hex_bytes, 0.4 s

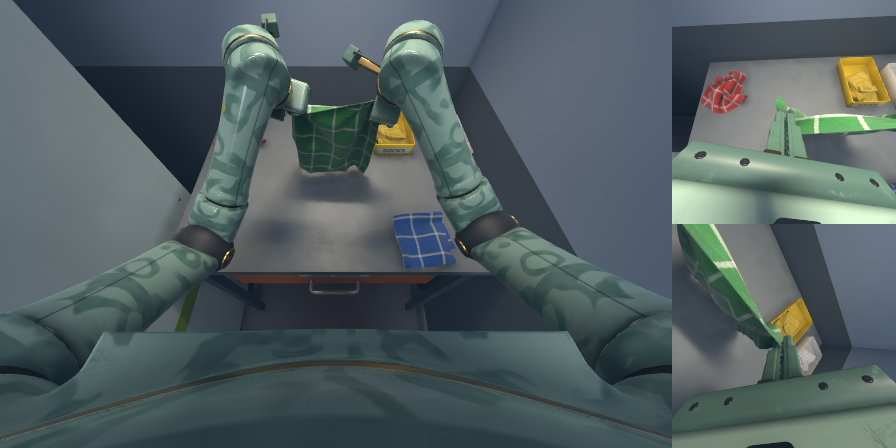R 103 301 482, 1 70 72, 26 -69 67, 2. L -105 300 482, 1 68 74, 96 19 -19, 2. Base. Head 0 60. Camera 1374, 0 87 50, 100 0 0

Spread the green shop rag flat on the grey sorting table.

73650579B8B97D679BFF35228CD79F7AD71D803FFF800800800800800
